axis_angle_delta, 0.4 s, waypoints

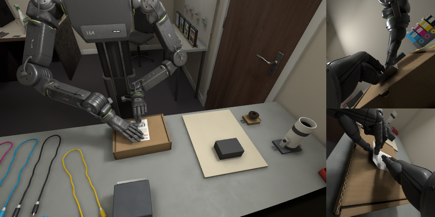R 452 33 43, 1 1 -100, 47 88 1, 28, tips 46 87 63, 22 122 79, 2 133 80, -16 124 79, -34 103 71. L 413 101 81, 76 1 -64, -64 -1 -76, 0, tips 11 -32 104, 20 -43 105, 5 -44 104, -9 -36 47, -18 -35 43. Base. Camera 948 115 650, -72 14 -68, 19 98 0

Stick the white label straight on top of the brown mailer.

right position: -0.1 0.0 -0.6; rotation: -0.82 0.56 -0.11 2.6; gripper: 1.3; thumb: -0.1 0.0 0.0; index: 0.1 -0.1 0.2; middle: 0.1 -0.6 0.8; ring: 0.1 -0.3 0.4; little: 0.0 0.0 0.0
left position: -0.9 0.0 0.6; rotation: -0.71 0.63 -0.30 0.1; gripper: 1.4; thumb: 0.1 0.9 0.0; index: 0.0 -1.1 0.0; middle: 0.0 -1.0 0.1; ring: 0.0 0.2 0.2; little: 0.0 0.1 0.2
base: 0.0 0.1 0.0
